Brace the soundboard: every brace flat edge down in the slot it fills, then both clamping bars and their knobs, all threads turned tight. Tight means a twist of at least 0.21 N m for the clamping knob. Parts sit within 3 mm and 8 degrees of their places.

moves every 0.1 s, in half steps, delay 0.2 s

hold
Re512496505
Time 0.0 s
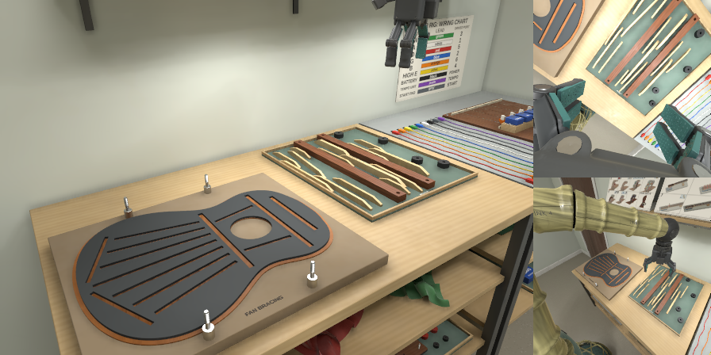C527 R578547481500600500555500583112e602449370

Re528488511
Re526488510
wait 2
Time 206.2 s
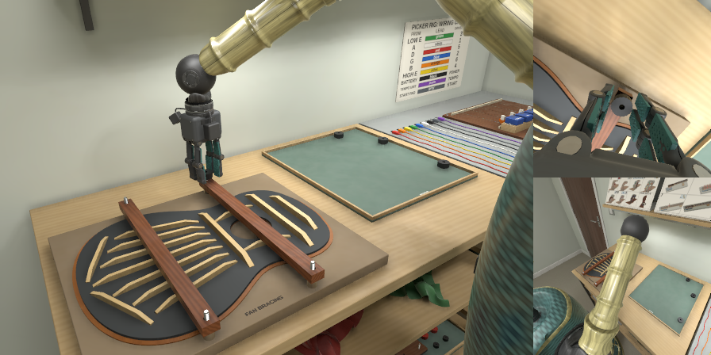C527 R462606469500600500553500585038e567491458

R501502498500392500500
R501500498500392500500e518540548
R500500500498390499500
R500500500498390499500
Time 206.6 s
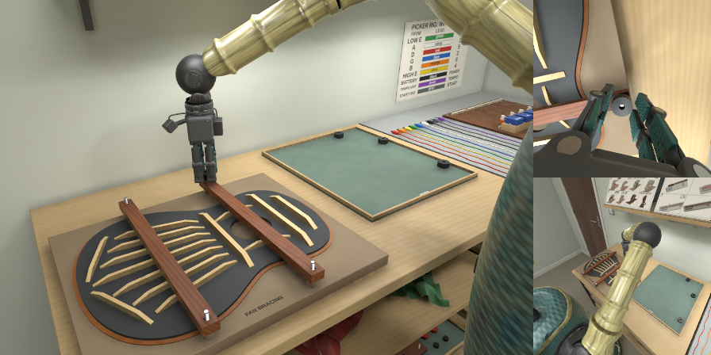C527 R462606469500600500472500596038e572499469

R498500499500392500500e512538536
R499500497500392500500
R500502500500390500500e512540533
R500502500500390500500
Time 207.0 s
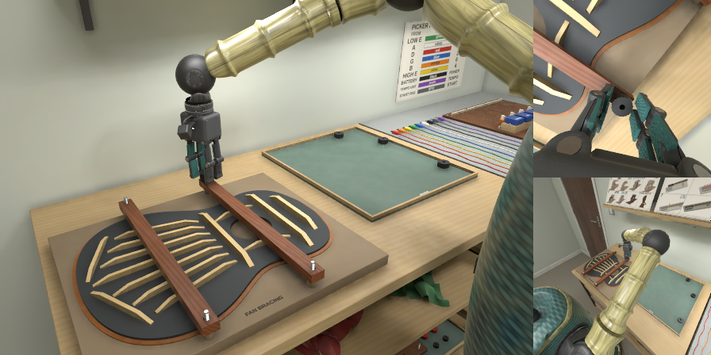C527 R462606469500600500410500544038e575507477

R501500498500394500500
R501498498500406500462e508532523
R500500500500476500500
R499502502500558500500
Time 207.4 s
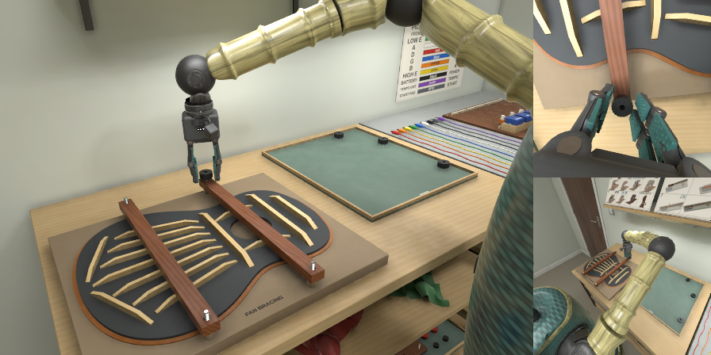C527 R462606469500600500407500464038e577515483

R500500500500596500500e493468478
R500500500500606500500
R500500500500608500500e490464472
R500500500501610498500
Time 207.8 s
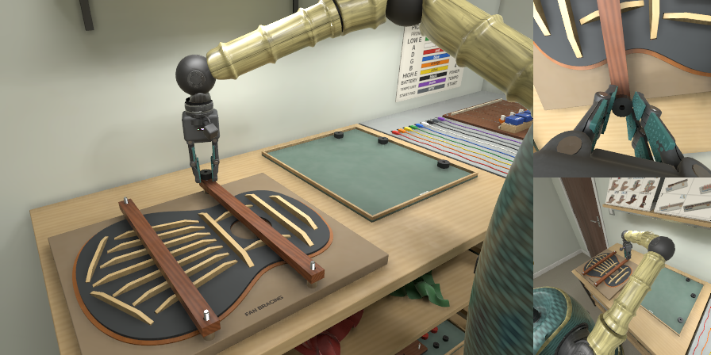C527 R462606469500600500400500493027e576512481

R500500500501610498500e488462464
R500500500501610498500
R502500501501610498500e485462460
R502500501501610498500
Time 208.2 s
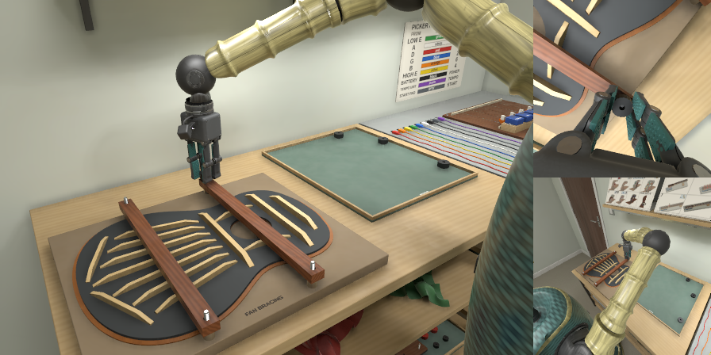C527 R462606469500600500435500576027e573501472

R502500501501610498500e481464454
R500500500501608498500
R500500500501608498500
R500500500501610498500e477468445
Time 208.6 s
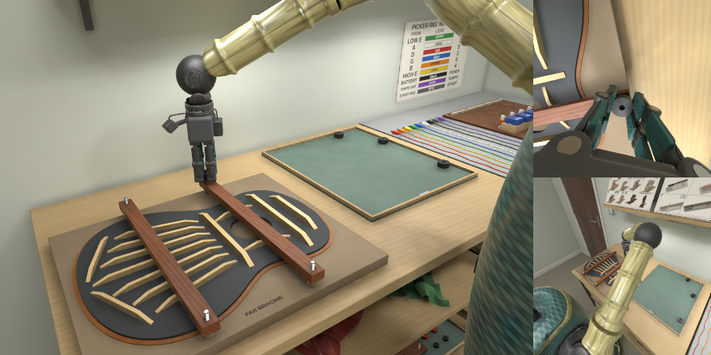C527 R462606469500600500514500599027e569494462

R502500501501610498500
R502500501500610500500
R502500501500610500500e474476438
R500500500501610498500
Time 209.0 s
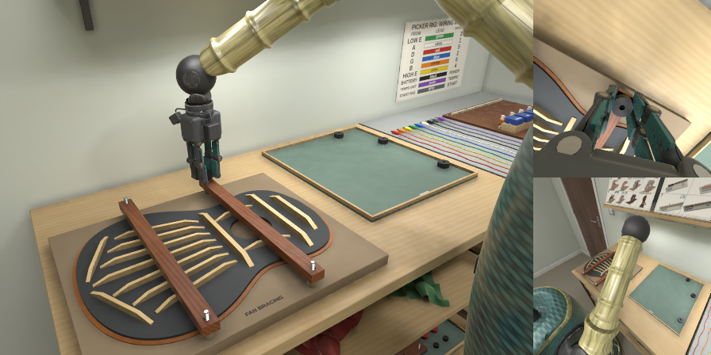C527 R462606469500600500583500556027e563487449

R500500500501610498500
R500498500500608500500e471486435
R500498500501608498500
R502498501501608498500e468494433
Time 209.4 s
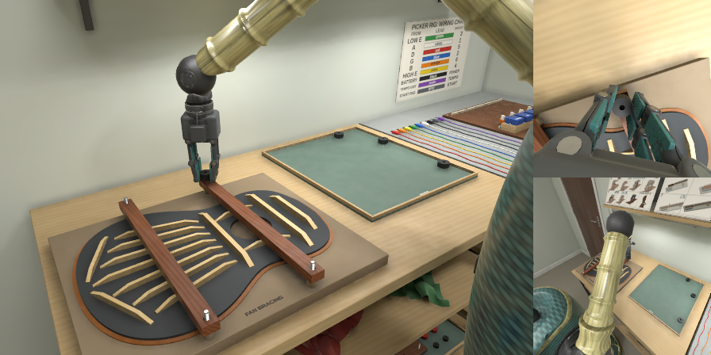C527 R462606469500600499597500476027e557483435

R500498500503576499500
R500498500503532499500
hold
hold
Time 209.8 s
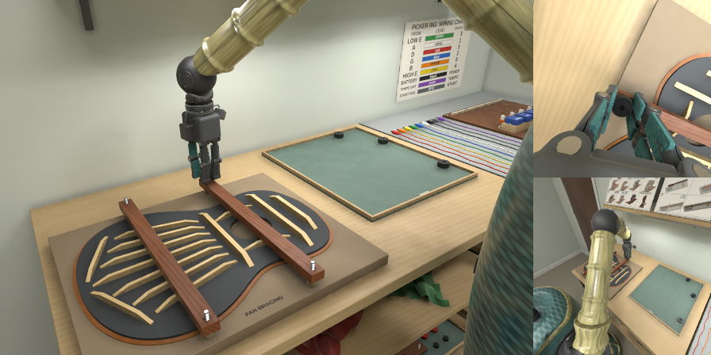C527 R462606469500600500563500422027e552482425

R500498500500452500511
R500498500500406500500e529504561
R502500501500392500500
R502502501501390498500
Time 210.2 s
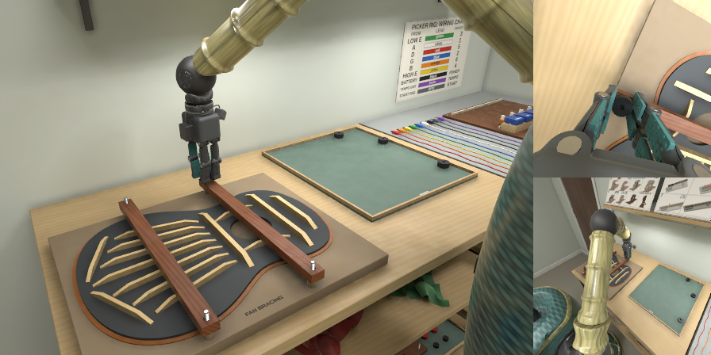C527 R462606469500600500579500439038e555483431

R499500497501390498500e530516568
R498500499500390500500
R501500503498392499500
R501500498498392499500
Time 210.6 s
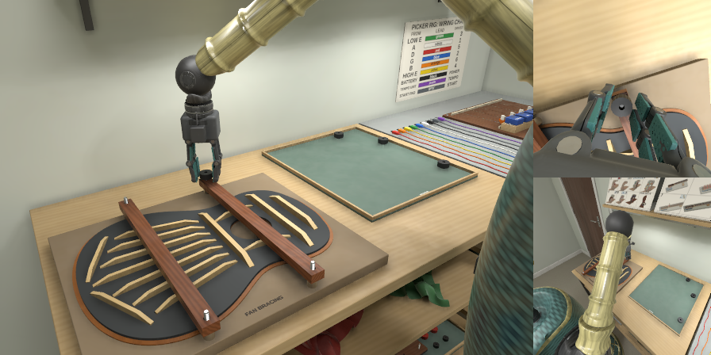C527 R462606469500600501598500518038e562486446

R499500497500390500500e528528562
R500500500500390500500
R502502501498392499500
R501500498498392499500e523536555
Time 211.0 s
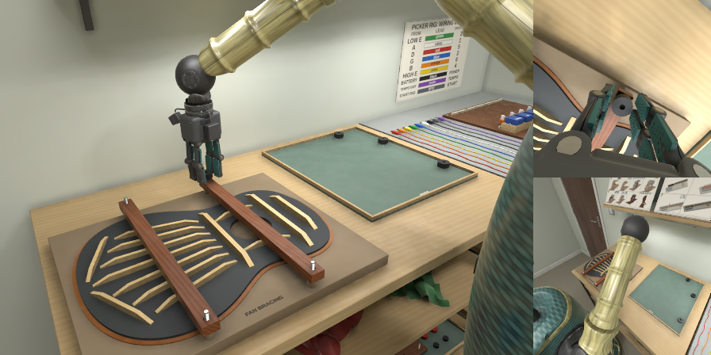C527 R462606469500600500552499585038e567492459

R499500497500390500500
R500500500500392500500
R500500500500392500500e518540543
R498500499500390500500
